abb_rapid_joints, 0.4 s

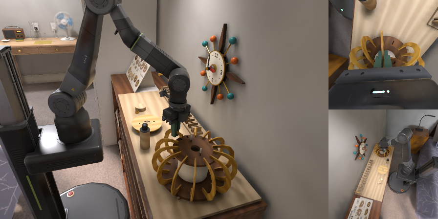R joints 22 33 92 0 54 -138, 462 -232 162, 0 0 -100, 90 43 0, 5. Torso joints 469. Base. Camera 196 -855 655, 28 82 -49, 95 -31 4
MoveAbsJ [21.9,33.3,92.3,-0.1,54.5,-137.6], vmax, fine, tool0;
g_MoveTo 4.5;
Set_torso [468.7];
Set_base [0.0,0.0,0.0];

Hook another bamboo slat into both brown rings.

MoveAbsJ [21.6,33.3,92.3,-0.1,54.4,-137.3], vmax, fine, tool0;
g_MoveTo 0.0;
Set_base [-0.1,0.1,0.0];
